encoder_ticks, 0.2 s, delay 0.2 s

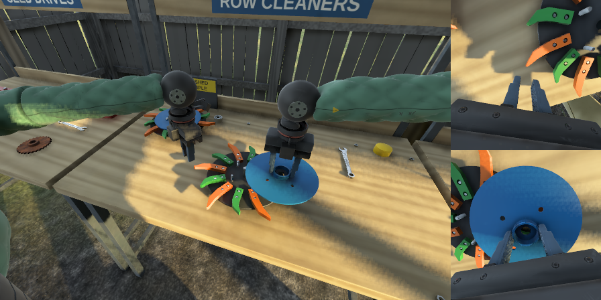R joints 104 31 -101 123 -82 80 -89, 585 8 109, 0 0 -100, -1 -100 0, 48. L joints 85 67 -81 133 91 -95 30, 565 288 107, 0 0 -100, -59 -81 0, 21. Torso joints 594. Base. Camera 145 30 514, 74 24 -63, 31 -95 0
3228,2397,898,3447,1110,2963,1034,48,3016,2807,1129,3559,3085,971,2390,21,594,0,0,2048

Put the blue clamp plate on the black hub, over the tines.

3215,2281,913,3362,1116,2960,1065,38,3005,2864,1125,3557,3075,980,2439,21,596,0,0,2048
